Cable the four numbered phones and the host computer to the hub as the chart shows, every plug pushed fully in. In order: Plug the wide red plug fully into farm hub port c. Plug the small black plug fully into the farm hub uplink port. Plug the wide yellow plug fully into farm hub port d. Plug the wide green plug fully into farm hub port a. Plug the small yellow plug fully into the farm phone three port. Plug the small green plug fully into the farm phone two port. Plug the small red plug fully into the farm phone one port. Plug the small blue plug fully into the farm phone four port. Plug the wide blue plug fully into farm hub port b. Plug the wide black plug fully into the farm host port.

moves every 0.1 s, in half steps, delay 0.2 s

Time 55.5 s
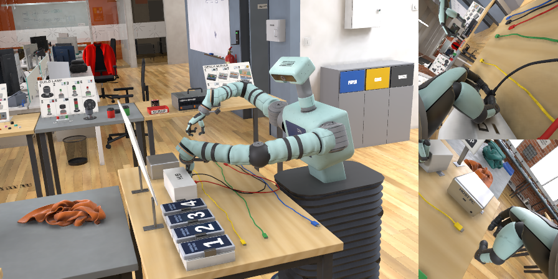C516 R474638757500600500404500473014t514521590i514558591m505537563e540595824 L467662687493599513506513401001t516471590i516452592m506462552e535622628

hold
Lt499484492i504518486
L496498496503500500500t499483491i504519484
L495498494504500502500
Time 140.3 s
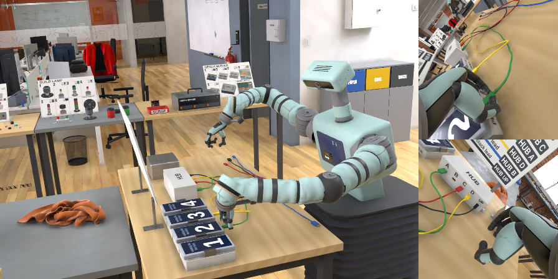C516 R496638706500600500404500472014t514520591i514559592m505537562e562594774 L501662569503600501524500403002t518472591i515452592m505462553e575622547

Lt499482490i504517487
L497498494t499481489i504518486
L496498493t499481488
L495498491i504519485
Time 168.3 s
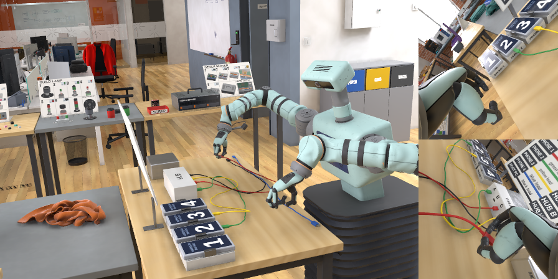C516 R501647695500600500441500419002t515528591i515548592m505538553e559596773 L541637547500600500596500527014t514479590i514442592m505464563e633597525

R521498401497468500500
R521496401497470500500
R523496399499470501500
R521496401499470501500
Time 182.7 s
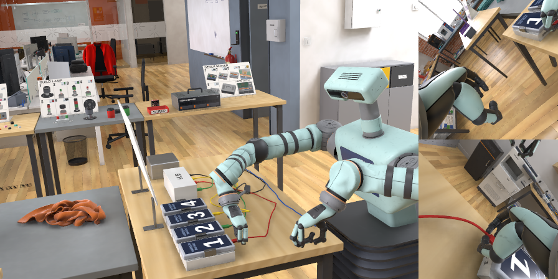C516 R509663545500600500527500404001t515529590i516550591m506536559e533619633 L549638492500600500596500528014t514479590i514442592m505464563e641597470

R510472505i500499500
R515466508
R511476506
hold
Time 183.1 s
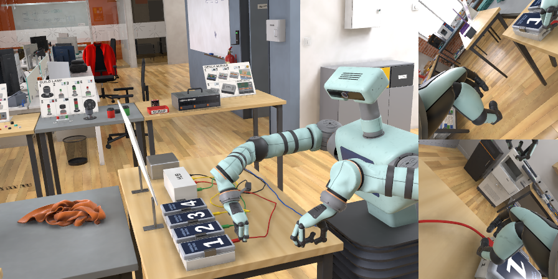C516 R511659545500600500527500404006t514526591i515553592m506536562e533617633 L549638492500600500596500528014t514479590i514442592m505464563e641597470

R503496503
hold
R503494503
R508480506
R518464508
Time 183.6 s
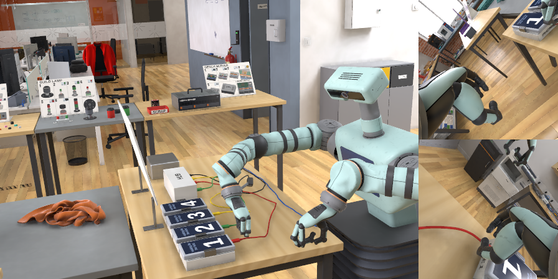C516 R512656546500600500527500404005t514526590i515552592m506536562e532615634 L549638492500600500596500528014t514479590i514442592m505464563e641597470

R534452517
R546448531500504500500t501497500i500503500
R539460562500514500500t500495500i499505500e490464576
R526478592501522499500e493470606
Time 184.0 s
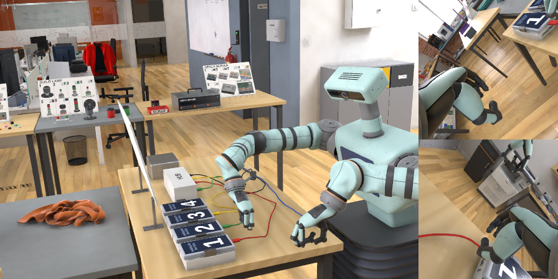C516 R516650547499600500527500404005t514526590i515552592m506536562e531612638 L549638492500600501596500528014t514479590i514442592m505464563e641597470

R514488608500526497500e499478613
R505494611500528497500e509482612
R504496609500528497500e519482609
R504496609501528499500
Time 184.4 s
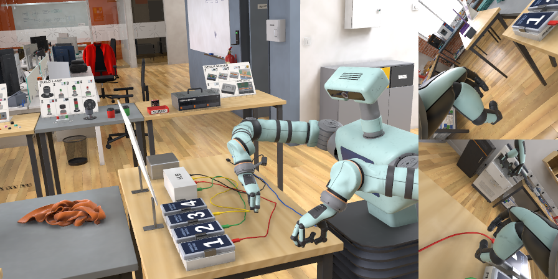C516 R521645565499600499512500401012t514522590i514557592m506536562e530604660 L549638492500600501596500528014t514479590i514442592m505464563e641597470

R504496609501528499500
R502496611501528499500
R502496611501528499500
R502496611501528499500
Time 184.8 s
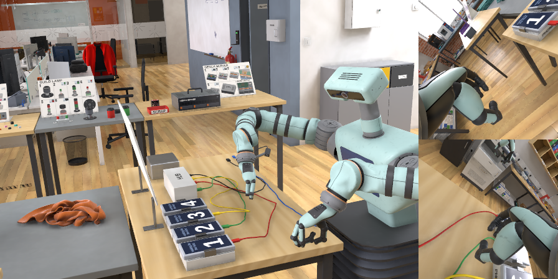C516 R522644588499600499490499400012t514522590i514557592m506536562e536600684 L549638492500600501596500528014t514479590i514442592m505464563e641597470

R502496608501528499500
R502498608501528499500
R502496611501528499500
R502496611501528499500
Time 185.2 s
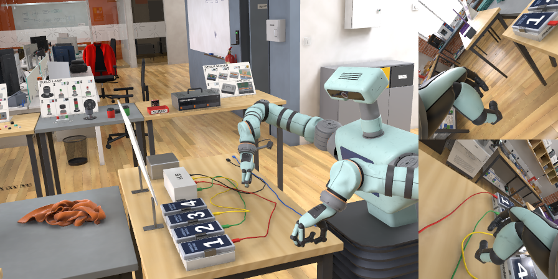C516 R522644612499600499469499405012t514522590i514557592m506536562e550597705 L549637492500600500596500528014t514479590i514442592m505464563e641597470

R502496608501528499500
R501496609501530499500
R501496609501530499500
R504496609501528499500
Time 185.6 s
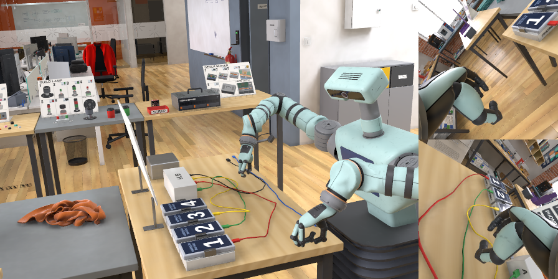C516 R522644635499600499450499413012t514522590i514557592m506536562e570594720 L549637492500600500596500528014t514479590i514442592m505464563e641597470

R504496609501528499500e585488518
R502496608501528499500e579494513
R502496608501528499500
R502496608503530500500
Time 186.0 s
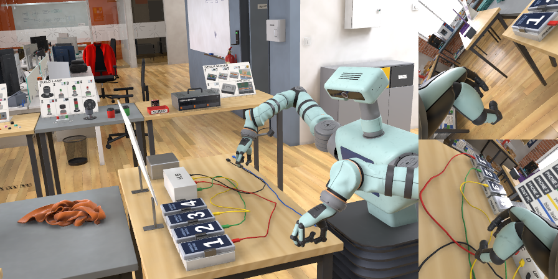C516 R523643659500600499432499427012t514522590i514557592m506536562e592590726 L549637492500600500596500528014t514479590i514442592m505464563e641597470

R502496608503530500500
R502496608501528499500
R504496606501528499500e540502499
R504496606503528500500e534506499
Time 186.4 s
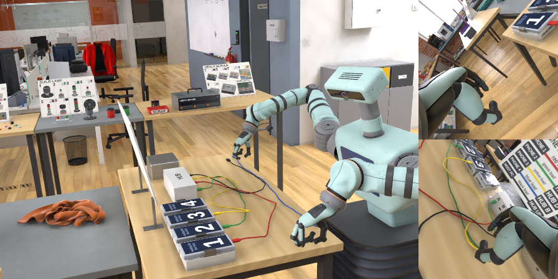C516 R523643683500600499418499443012t514522590i514557592m506536562e607588726 L549637492500600500596500528014t514479590i514442592m505464563e641597470

R503496602501528501500
R503496594501526499500
R503494575501520499500
R503496554503514500500
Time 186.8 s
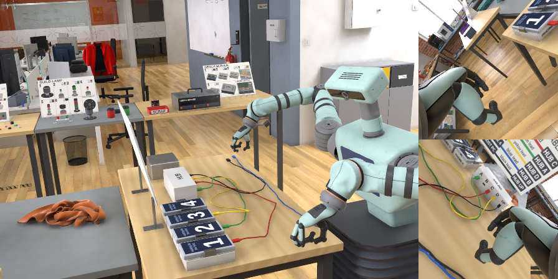C516 R523643706500600499408499462012t514522590i514557592m506536562e616589726 L549638492500600500596500528014t514479590i514442592m505464563e641597470

R501496528501508501500
hold
R501496501
hold
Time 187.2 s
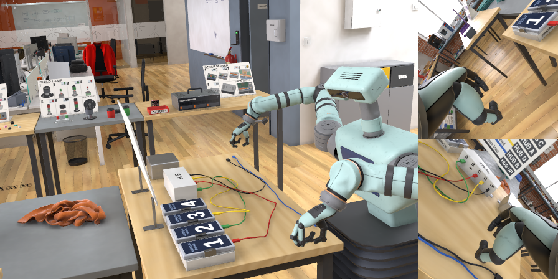C516 R523643718500600499404500473012t514522590i514557592m506536562e617589725 L549637492500600500596500528014t514479590i514442592m505464563e641597470

hold
B499493500
B497480500
B495466500
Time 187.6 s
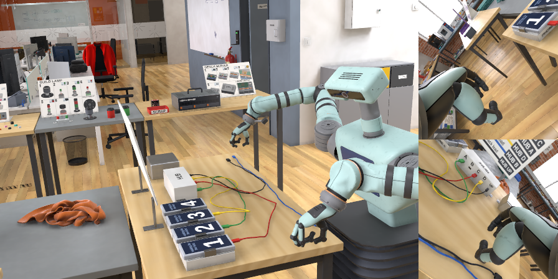C516 R523642719500600500404500473012t514522590i514557592m506536562e617589725 L549638492500600500596500528014t514479590i514442592m505464563e641597470

R501506516 B493455500
B492447500
R501500504500500500500 B492442500
B492442500
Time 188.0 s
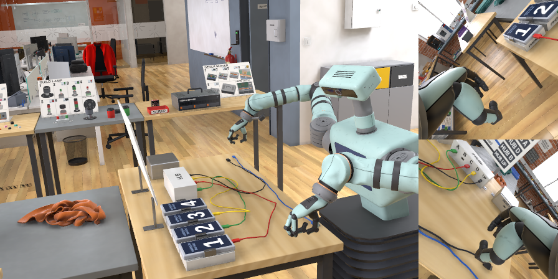C516 R521642735500600500404500473012t514522590i514557592m506536562e616589739 L547637509500600500596500528014t514479590i514442592m505464563e638597484

B492445500
B493452499
B494462499
B496475500
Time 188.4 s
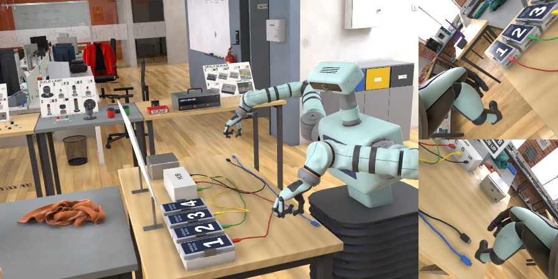C516 R517643760500600500404500473012t514522590i514557592m506536562e612589764 L543637534500600500596500528014t514479590i514442592m505464563e635597509

B498489500
hold
hold
hold
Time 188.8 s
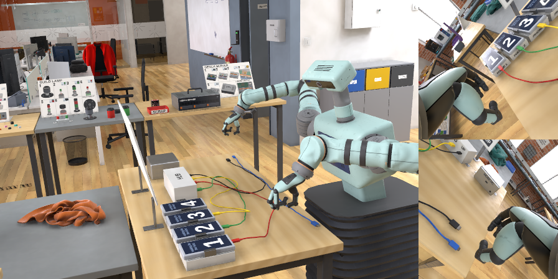C516 R517643770500600500404500473012t514522590i514557592m506536562e611589776 L542637544500600500596500527014t514479590i514442592m505464563e634597521

hold
hold
hold
hold
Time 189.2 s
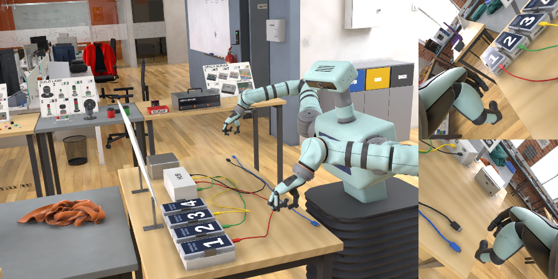C516 R517643769500600500404500473012t514522590i514557592m506536562e611589776 L542637543500600500596500527014t514479590i514442592m505464563e634597520

hold
R503516497
R503538497
R503552497
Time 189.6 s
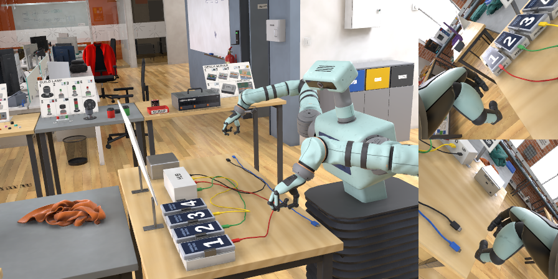C516 R517643769500600500404500473012t514522590i514557592m506536562e611589776 L542637543500600500596500527014t514479590i514442592m505464563e634597520

R503560495
R503550495
R504534496
R504516499
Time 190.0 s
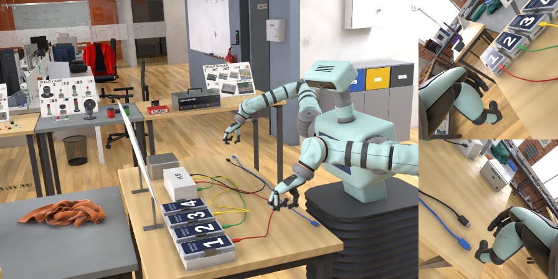C516 R517655768500600500404500473012t514522590i514557592m506536562e609590776 L542637543500600500596500527014t514479590i514442592m505464563e634597520

R503504500
hold
hold
hold
hold
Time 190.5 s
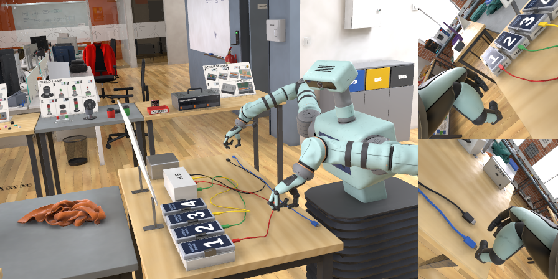C516 R517659767500600500404500473012t514522590i514557592m506536562e608590777 L542637543500600500596500527014t514479590i514442592m505464563e634597520

R503496497
hold
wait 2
R504514496t500501500i500498499
R506528492500502500500t501504499i501496498m500500499
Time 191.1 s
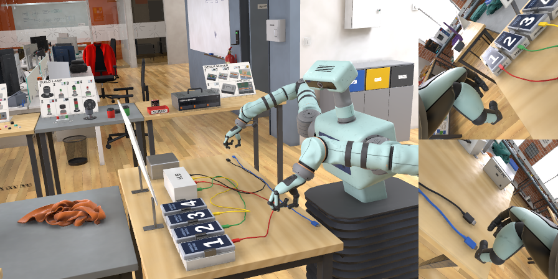C516 R517659767500600500404500473012t514522590i514557592m506536562e608590777 L542637543500600500596500527014t514479590i514442592m505464563e634597520

R506534492t500501500i500498500m499500500
R507534493i500500501
R507528496m500500501
R504522499i500501500
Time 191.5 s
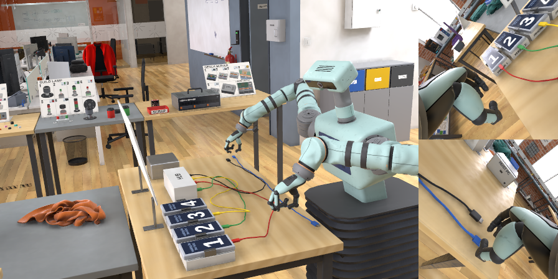C516 R518666766500600500404500474009t514524590i515555591m505536562e606590777 L542637543500600500596500527014t514479590i514442592m505464563e634597520

R503518500
R503512500
hold
hold
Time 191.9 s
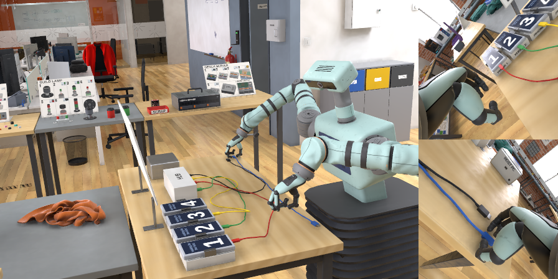C516 R519671765500600500404500474010t514523590i515556592m505536562e604590777 L542637543500600500596500527014t514479590i514442592m505464563e634597520

Rt500503500i500498501
Rt500505500i500496501
R501500501
Ri501495500
Ri501495500
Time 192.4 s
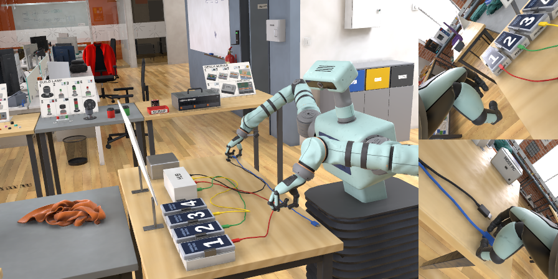C516 R518671765500600500403500474006t514526590i515554591m505536562e603590777 L542638543500600500596500527014t514479590i514442592m505464563e634597520

R503500500
Rt501498500i500499500
Rt501503498i500497498m500500498
R503502500t501507496i501493496m500500497
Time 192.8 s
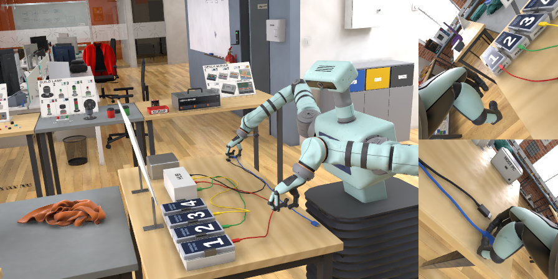C516 R518671765500600500403500474003t514527590i516550591m506536562e603590777 L542637543500600500596500527014t514479590i514442592m505464563e634597520

R503500500t501509496i501492496
Rt501510496i502491496m500500497
Rm500500497
hold
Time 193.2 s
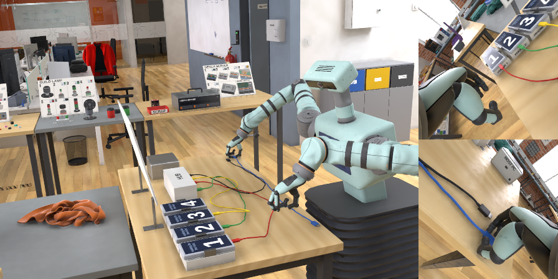C516 R519671765500600500403500474002t515528589i515549590m506537560e603590777 L542637543500600500596500527014t514479590i514442592m505464563e634597520

Rm500500497
hold
hold
R500488500t501514493i501487493m500500498
R499472499t502515492i502486492m500500498
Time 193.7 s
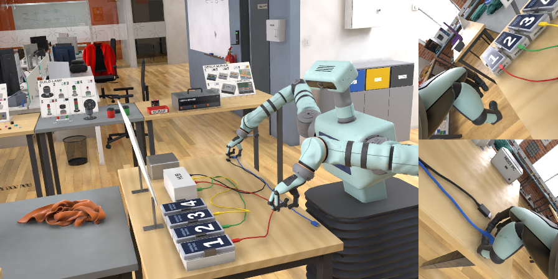C516 R519671765500600500403500474002t515528590i517549591m506537556e603590777 L542637543500600500596500527014t514479590i514442592m505464563e634597520

R489458497500496500500t502516492i502485491
R474448491500492500500t503516491i503484490m500501498
R450446486500488500500
R432448481500484500500
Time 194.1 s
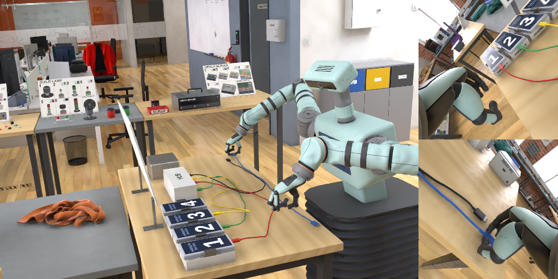C516 R517666765500600500404500473002t514528590i515549591m506537554e604590777 L542637543500600500596500527014t514479590i514442592m505464563e634597520

R418450477500480500500
R412452474501478501500
R414452470500476503500
R417454461500474503500
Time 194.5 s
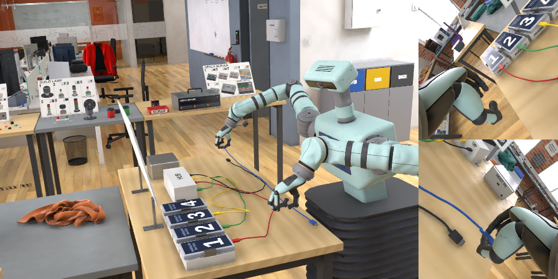C516 R503655761501600500408501461002t516528590i515549592m506538552e593591778 L542637543500600500596500527014t514479590i514442592m505464563e634597520

R429462445501470501500
R445472426501466501500
R467482412500464500500
R484490404500464500500
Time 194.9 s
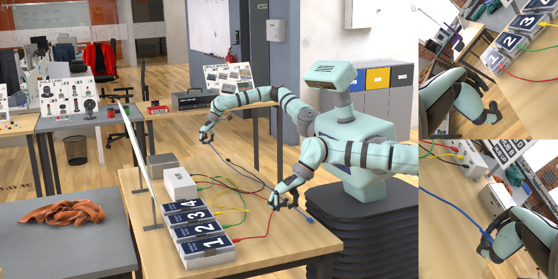C516 R484647752500600500418500443002t516528591i515548592m506538552e574594774 L542637543500600500596500527014t514479590i514442592m505464563e634597520

R497494398500464503500
R507496397499464501500
R516496397500466500500e462498475
R520498396500466500500e463496474
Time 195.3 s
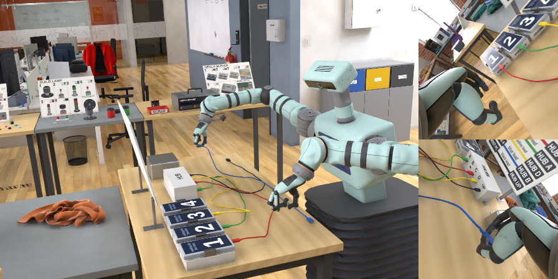C516 R479645731500600501437501422002t516528591i515548592m506538552e562595769 L542637543500600500596500527014t514479590i514442592m505464563e634597520

R524496398499466501500e463498474
R530496398497466500500
R531498400499466499500
R531498400500466500500t500517491
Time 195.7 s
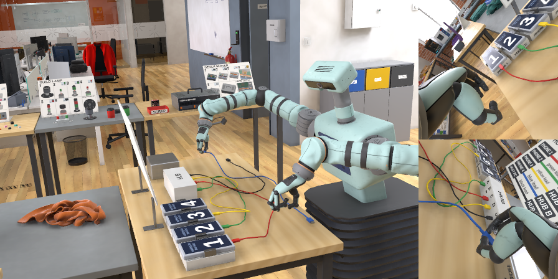C516 R483644708500600501459500409002t516528591i515548592m506538552e555595764 L542637543500600500596500527014t514479590i514442592m505464563e634597520

R528498400500468500500
R528498400499470499500e455502452
R528500400497474500500e453498445
R528500400499476501500
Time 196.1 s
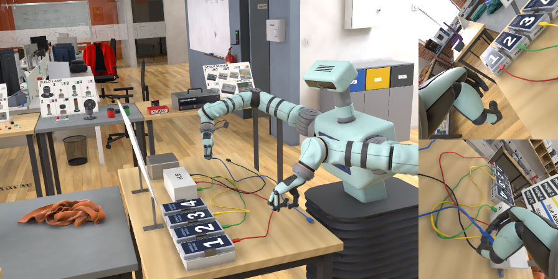C516 R489645686500600501484501401002t515528591i515549592m506538552e546595756 L542637543500600500596500527014t514479590i514442592m505464563e634597520

R528502400500478500500i504484489
R528502400500480500500
R525502399499480501500
R525504399497480500500e462506419
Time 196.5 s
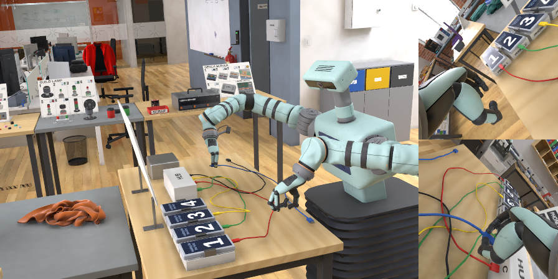C516 R495645663500600501503501400002t514528591i515549592m506538552e536595744 L542637543500600500596500527014t514479590i514442592m505464563e634597520

R527504401497480500500e468504416
R527504401499480501500
R521514403499482501500
R514528410499482501500
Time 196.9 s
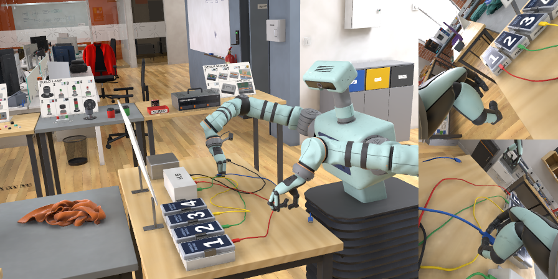C516 R501647640501600501519500402002t514528591i515549592m506538552e528596727 L542638543500600500596500527014t514479590i514442592m505464563e634597520

R501542435499488501500
R491552463499494501500
R487548485e495536470
R487536498e497524481
